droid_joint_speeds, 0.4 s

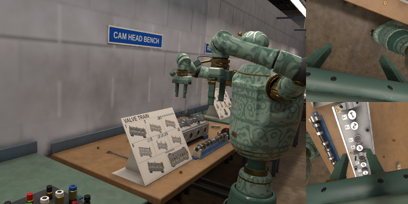R joints 103 63 -80 121 -124 127 -30, 387 -277 312, 1 0 -100, 71 -70 1, 42. L joints 131 65 -104 102 -120 132 -51, 424 364 388, 0 0 -100, -64 -77 0, 110. Torso joints 369. Base. Camera 830 1333 534, -17 -97 -16, -99 16 6

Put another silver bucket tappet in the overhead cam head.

[0.00, 0.01, 0.00, 0.00, 0.00, 0.00, 0.00, 0.62, 0.00, 0.00, 0.00, 0.00, 0.00, 0.00, 0.00, 0.00, 0.000, 0.132, 0.134, -0.004]
